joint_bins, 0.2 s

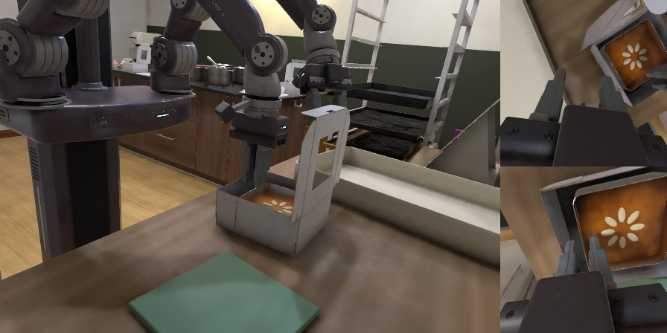R joints -22 44 4 84 0 47 -70, 505 -12 80, 0 0 -100, 100 3 0, 17. L joints 2 24 18 87 37 33 -69, 578 135 176, 40 -31 -86, -63 -78 -1, 45. Torso joints 645. Base. Camera 826 -515 312, -52 79 -33, 81 58 9

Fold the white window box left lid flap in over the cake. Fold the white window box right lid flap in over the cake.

144 114 126 133 145 129 126 66 128 128 128 128 128 128 128 122 128 128 128 128
